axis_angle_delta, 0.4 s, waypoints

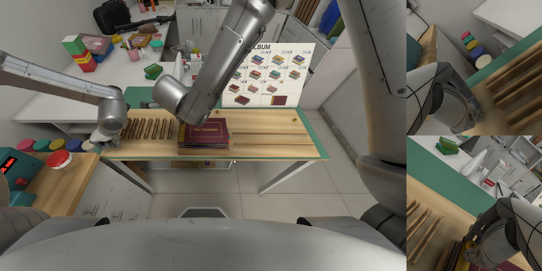R 509 86 113, 0 0 -100, 100 -8 0, 11, tips 16 36 135, 26 64 135, 6 63 136, -11 46 60. L 431 386 23, 0 0 -100, 0 -100 0, 0, tips 17 -43 132, 18 -60 133, 7 -47 79, -11 -44 69. Base. Head 0 55. Camera 126 1 536, 57 0 -82, 0 -100 0

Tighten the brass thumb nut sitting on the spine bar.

right position: 0.2 0.1 0.0; rotation: 0.01 0.00 1.00 31.8; gripper: 1.7; thumb: 0.0 -0.3 -0.1; index: 0.0 0.3 0.0; middle: 0.0 0.5 -0.1; ring: 0.0 0.0 0.0
left position: 0.0 0.0 -0.5; rotation: 0.18 0.98 -0.03 0.3; gripper: 0.3; thumb: -0.1 0.6 0.2; index: -0.1 -0.5 0.2; ring: 0.0 0.0 0.0
base: 0.0 0.0 0.0
head: 0.0 -0.1
